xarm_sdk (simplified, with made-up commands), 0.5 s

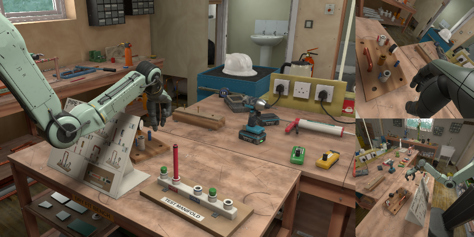R 612 -188 1036, -4 -3 -100, 99 9 -5, 35, tips 19 29 149, 30 83 150, 8 83 150, -13 48 79. Base. Camera -436 -675 1516, 87 33 -37, 35 -94 -2
arm.set_servo_cartesian([612.1, -188.3, 1036.1, -177.3, 1.3, 95.4])
arm.set_gripper_position(260)
arm.move_thumb(19.2, 28.9, 148.5)
arm.move_index(30.4, 83.2, 150.1)
arm.move_middle(7.8, 83.4, 149.6)
arm.move_ring(-13.3, 48.4, 79.5)
base.move(0.0, 0.0, 0.0)

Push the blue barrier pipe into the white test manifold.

arm.set_servo_cartesian([700.4, -121.4, 1002.4, -176.3, 0.7, 106.6])
arm.move_thumb(19.4, 29.4, 148.6)
arm.move_index(30.4, 83.3, 150.1)
arm.move_ring(-13.3, 48.4, 79.6)
base.move(-0.1, 0.0, 0.0)
